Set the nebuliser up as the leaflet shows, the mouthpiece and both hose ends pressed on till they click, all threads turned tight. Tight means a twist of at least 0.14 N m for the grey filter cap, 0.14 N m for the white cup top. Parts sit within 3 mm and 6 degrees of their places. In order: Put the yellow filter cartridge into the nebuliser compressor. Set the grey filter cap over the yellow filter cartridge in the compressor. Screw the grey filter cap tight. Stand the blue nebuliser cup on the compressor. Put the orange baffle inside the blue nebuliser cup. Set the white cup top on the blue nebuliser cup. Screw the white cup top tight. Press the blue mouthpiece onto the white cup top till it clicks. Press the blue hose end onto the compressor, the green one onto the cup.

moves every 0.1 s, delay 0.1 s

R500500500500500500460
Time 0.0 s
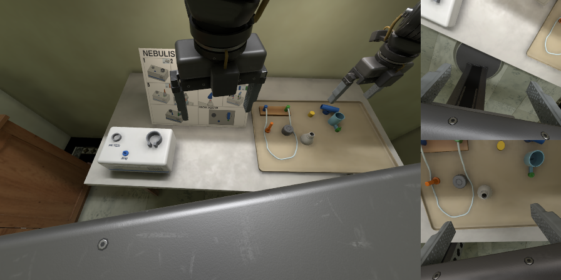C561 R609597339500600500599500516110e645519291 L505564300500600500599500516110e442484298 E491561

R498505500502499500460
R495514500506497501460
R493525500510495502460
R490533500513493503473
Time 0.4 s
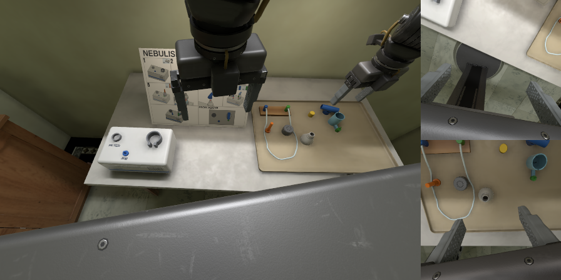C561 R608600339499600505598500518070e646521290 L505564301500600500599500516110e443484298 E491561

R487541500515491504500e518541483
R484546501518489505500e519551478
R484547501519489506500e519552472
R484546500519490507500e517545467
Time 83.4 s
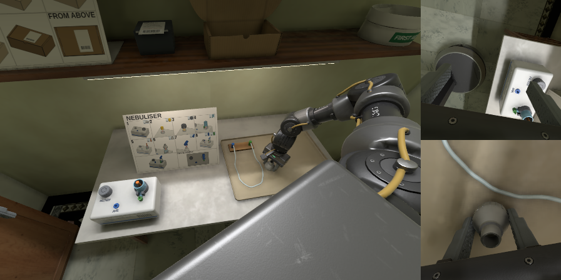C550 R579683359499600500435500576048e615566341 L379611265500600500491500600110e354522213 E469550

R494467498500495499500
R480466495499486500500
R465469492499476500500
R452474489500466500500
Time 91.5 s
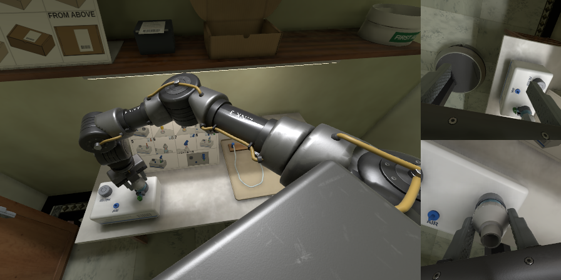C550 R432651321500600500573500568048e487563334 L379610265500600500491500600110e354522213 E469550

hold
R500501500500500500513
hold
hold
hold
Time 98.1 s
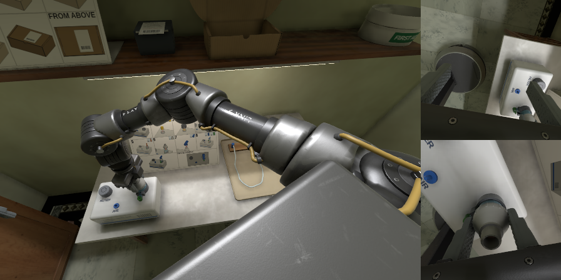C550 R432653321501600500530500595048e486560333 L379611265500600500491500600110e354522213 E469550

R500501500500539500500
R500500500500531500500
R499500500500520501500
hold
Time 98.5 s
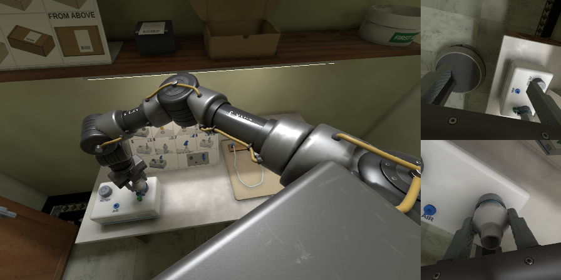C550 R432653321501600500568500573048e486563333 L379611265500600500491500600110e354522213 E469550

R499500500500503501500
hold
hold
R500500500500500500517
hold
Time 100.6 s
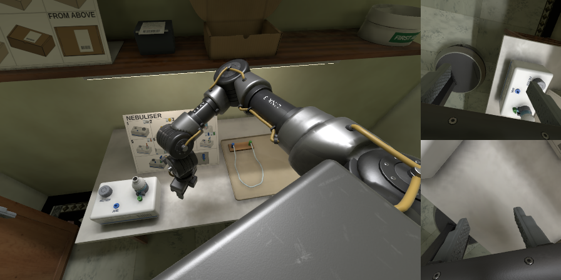C550 R483660322492600503539500592065e532566359 L379611265501600500491500600110e354522213 E469550

R560499538501498502500
R559498538
R558496539501500502500
R557496540501500502500e585489491
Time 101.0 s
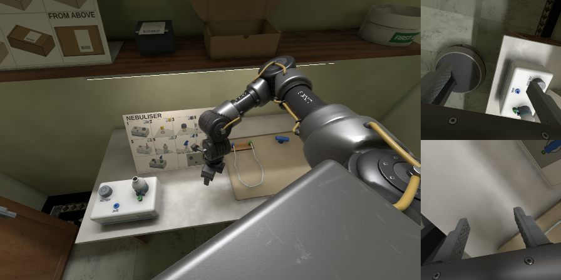C550 R507660337489599504536500593065e566564362 L379611265501600500491500600110e354522213 E469550

R557496541501500502500e580487484
R557496541501500502500
R557497540501499502500
R557498540501499502500
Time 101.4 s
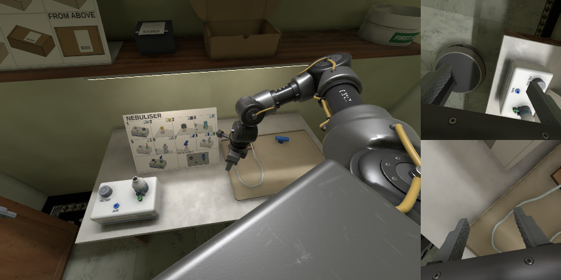C550 R527659351487599505536500593065e589560356 L379611265500600500491500600110e353523213 E469550

R558499541501499502500
R557500540
R558501541501498501500e534494476
R558502540501497501500e524495482
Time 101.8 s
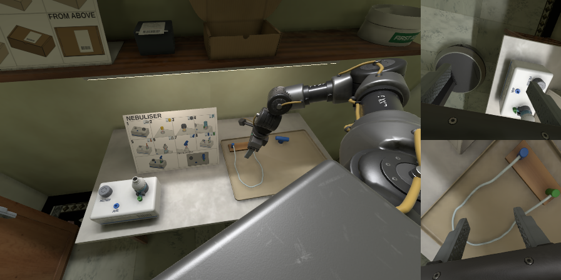C550 R553658368484598506535501594065e614558343 L379611265500600500491500600110e353523213 E469550

R557504539501497502500e519497484
R557507539501497502500
R555510536501496501500
R552512533501495500500
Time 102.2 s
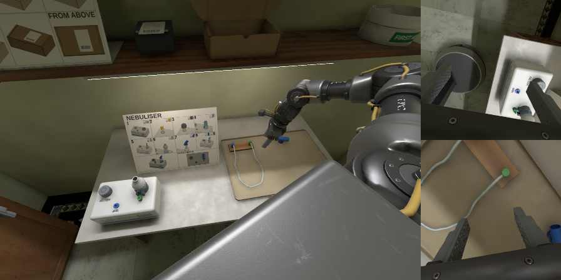C550 R576660384481598506531501595065e619558338 L379611265500600500491500600110e354522213 E469550

R547513529501494500500
R542514526501495500500
R536514522500496500500
R531514519500496500500
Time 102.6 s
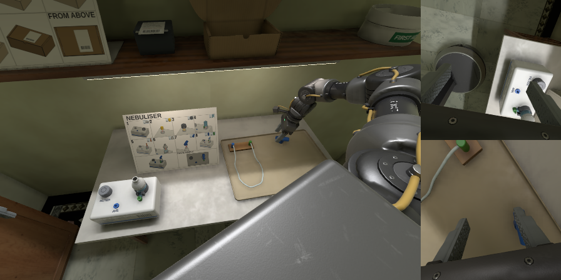C550 R594666395480598505524500597065e615561341 L379611265500600500491500600110e354522213 E469550

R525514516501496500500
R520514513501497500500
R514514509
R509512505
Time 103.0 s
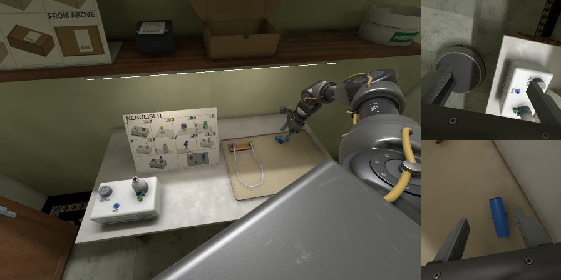C550 R604671401479598504519500598065e608567345 L379611265500600500491500600110e353522213 E469550

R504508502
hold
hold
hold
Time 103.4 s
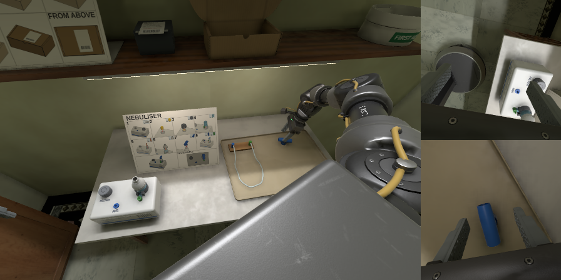C550 R605674402479598504519500598065e607569346 L379611265500600500491500600110e354522213 E469550

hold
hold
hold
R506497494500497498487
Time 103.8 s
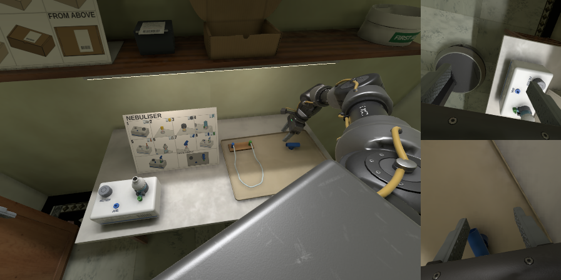C550 R605674402479598504519500598065e607569346 L379611265500600500491500600110e354522213 E469550

R513494488499495497500
R521491482499493496500
R524491479499491495500
R523495479500491495500
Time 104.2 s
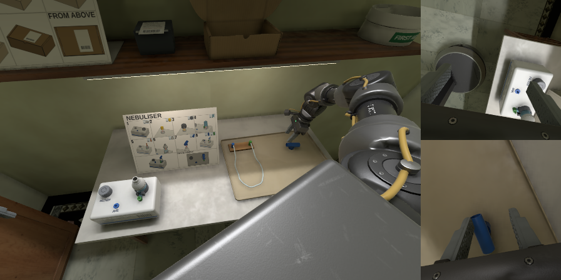C550 R612671396484599501510500600052e613565343 L379611265500600500491500600110e354522213 E469550

R517501481500492495500
R510507488500495496500
R505510494
R501508498
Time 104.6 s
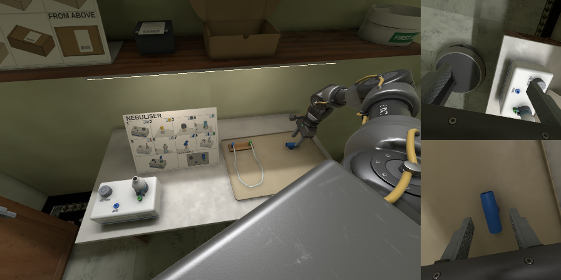C550 R617673391489599501502500600052e616564340 L379611265500600500491500600110e353522213 E469550

hold
hold
R500500500500499500500
hold
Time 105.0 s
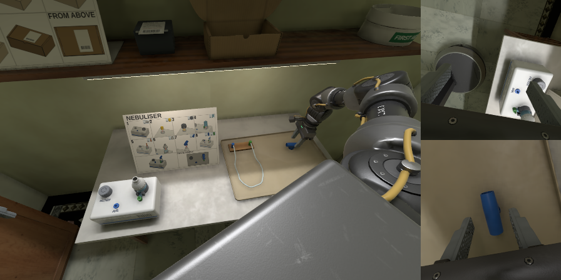C550 R617674390489599500502500600052e615565340 L379611265500600500491500600110e353522213 E469550

hold
hold
R500506500
R501511500
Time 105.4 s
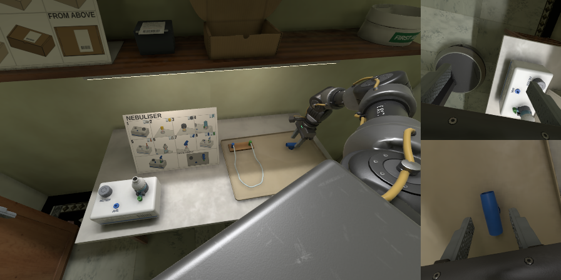C550 R617675390489599500502500600052e615565341 L379611265500600500491500600110e354522213 E469550

R501514500
R501513500
R500511501
R500508501500501500500
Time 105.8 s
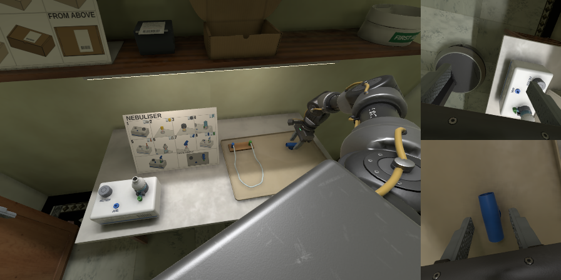C550 R618680390489599500502500600052e613569342 L379611265500600500491500600110e354522213 E469550

R500504500
R500501500
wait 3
R500500500500500500463
hold
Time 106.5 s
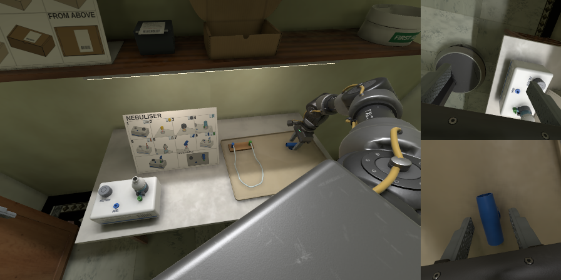C550 R618681391489599500502500600052e612570342 L379611265500600500491500600110e354522213 E469550

hold
hold
hold
hold
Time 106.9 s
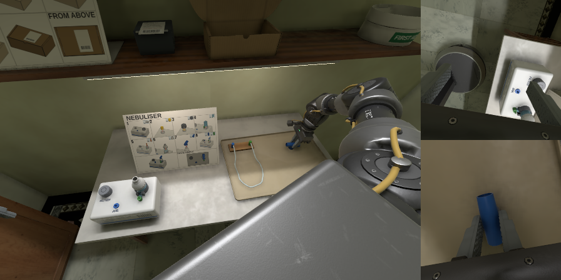C550 R618681391489599500502500600023e612570342 L379611265500600500491500600110e354522213 E469550

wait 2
R499492499
R496483498500499500500
R487478494500497500500
R476479488500494500500
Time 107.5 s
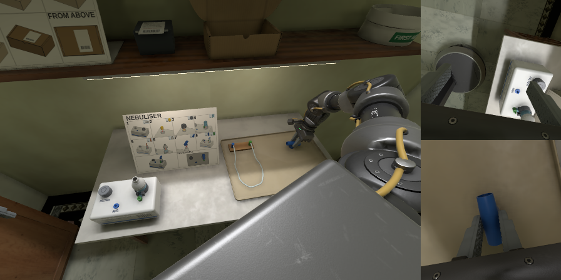C550 R616676390489599500501500600023e615566340 L379611265500600500491500600110e353522213 E469550

R464481482500491500500
R456483477500489500500
R448485474499488500500
R443486472499487500500
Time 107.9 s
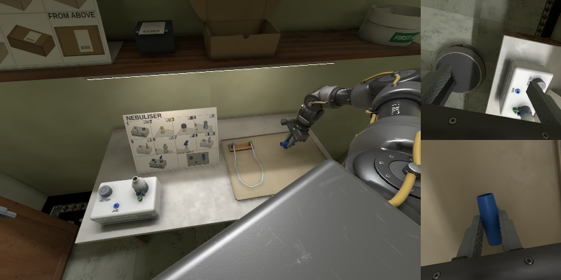C550 R599669382490599499487500599023e620560337 L379611265500600500491500600110e353522213 E469550

R439487470500486500500
R438487469500485500500
R437486470500484500500
R437484471499483499500
